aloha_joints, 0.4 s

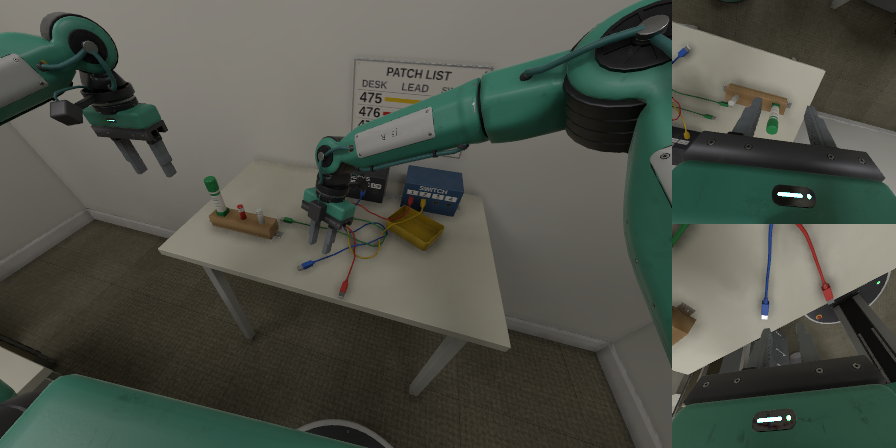R joints 118 -4 -127 83 -30 59 86, 510 128 99, -29 16 -95, -50 -87 1, 34. L joints 130 73 -111 103 -75 104 -151, 504 468 263, 1 -1 -100, 1 100 -1, 59. Torso joints 516. Camera 136 19 532, 71 14 -69, 19 -98 0
[2.261, 1.273, -1.931, 1.793, -1.309, 1.810, -2.630, 0.54, 2.063, -0.079, -2.217, 1.454, -0.524, 1.038, 1.503, 0.30, 0.516]

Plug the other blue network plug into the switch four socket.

[2.264, 1.281, -1.927, 1.790, -1.310, 1.822, -2.638, 0.54, 2.022, -0.121, -2.258, 1.451, -0.491, 0.870, 1.768, 0.30, 0.516]
